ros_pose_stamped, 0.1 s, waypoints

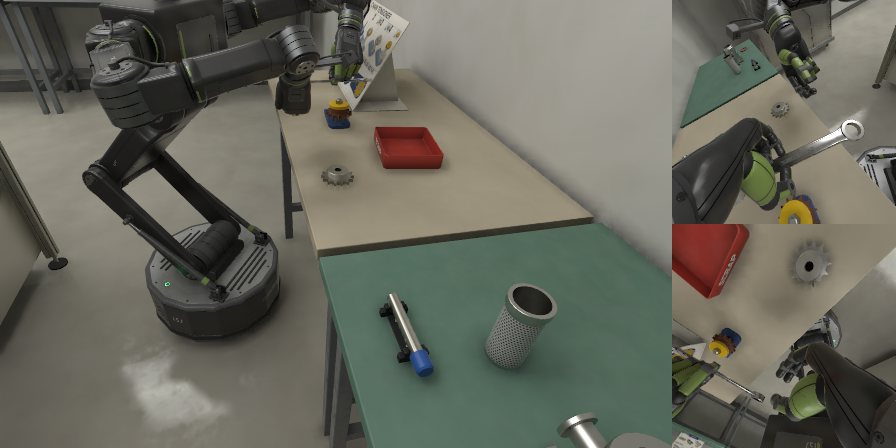R 422 -90 1018, -49 86 -14, 7 -12 -99, 24, tips 15 28 125, 24 66 126, 6 66 125, -10 40 66, -21 39 60. L 458 56 995, -26 -5 -96, -47 88 8, 7, tips 16 -30 108, 18 -59 107, 6 -45 63, -10 -43 57, -22 -41 52. Base. Camera 793 -919 1325, -23 75 -61, 94 33 4
right_pose: {position: {x: 0.4221, y: -0.0905, z: 1.0177}, orientation: {x: -0.729, y: -0.194, z: 0.167, w: 0.635}}
right_gripper: {position: 0.0237}
right_thumb: {thumb_x: 0.0150, thumb_y: 0.0276, thumb_z: 0.1247}
right_index: {index_x: 0.0236, index_y: 0.0662, index_z: 0.1258}
right_middle: {middle_x: 0.0065, middle_y: 0.0662, middle_z: 0.1255}
right_ring: {ring_x: -0.0097, ring_y: 0.0403, ring_z: 0.0660}
right_little: {little_x: -0.0214, little_y: 0.0394, little_z: 0.0598}
left_pose: {position: {x: 0.4578, y: 0.0555, z: 0.9948}, orientation: {x: 0.245, y: -0.960, z: -0.007, w: 0.133}}
left_gripper: {position: 0.0065}
left_thumb: {thumb_x: 0.0162, thumb_y: -0.0303, thumb_z: 0.1076}
left_index: {index_x: 0.0184, index_y: -0.0587, index_z: 0.1069}
left_middle: {middle_x: 0.0063, middle_y: -0.0449, middle_z: 0.0634}
left_ring: {ring_x: -0.0103, ring_y: -0.0427, ring_z: 0.0567}
left_little: {little_x: -0.0219, little_y: -0.0412, little_z: 0.0520}
base: {forward: 0.0000, left: 0.0000, turn_left: 0.000}

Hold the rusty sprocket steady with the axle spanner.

right_pose: {position: {x: 0.4250, y: -0.0683, z: 1.0177}, orientation: {x: -0.731, y: -0.197, z: 0.165, w: 0.633}}
right_gripper: {position: 0.0239}
right_thumb: {thumb_x: 0.0151, thumb_y: 0.0268, thumb_z: 0.1244}
right_index: {index_x: 0.0228, index_y: 0.0662, index_z: 0.1253}
right_middle: {middle_x: 0.0055, middle_y: 0.0664, middle_z: 0.1253}
right_ring: {ring_x: -0.0105, ring_y: 0.0403, ring_z: 0.0662}
right_little: {little_x: -0.0210, little_y: 0.0396, little_z: 0.0598}
left_pose: {position: {x: 0.4576, y: 0.0548, z: 0.9952}, orientation: {x: 0.245, y: -0.960, z: -0.007, w: 0.133}}
left_gripper: {position: 0.0000}
left_thumb: {thumb_x: 0.0171, thumb_y: -0.0322, thumb_z: 0.1050}
left_index: {index_x: 0.0191, index_y: -0.0546, index_z: 0.1050}
left_middle: {middle_x: 0.0063, middle_y: -0.0448, middle_z: 0.0629}
left_ring: {ring_x: -0.0104, ring_y: -0.0429, ring_z: 0.0561}
left_little: {little_x: -0.0210, little_y: -0.0402, little_z: 0.0528}
base: {forward: -0.0006, left: 0.0004, turn_left: 0.000}
